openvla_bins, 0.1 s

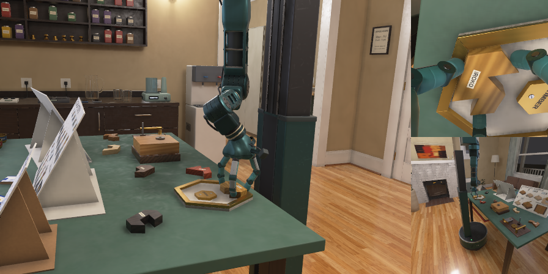R 96 148 1054, -3 98 20, -98 1 -20, 75, tips 0 -27 153, 40 23 153, -56 32 153. Base. Camera 386, 3 -98 -20

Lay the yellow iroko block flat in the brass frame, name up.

128 128 128 128 128 128 147 128 128 128 128 128 128 128 128 128 128 128 128
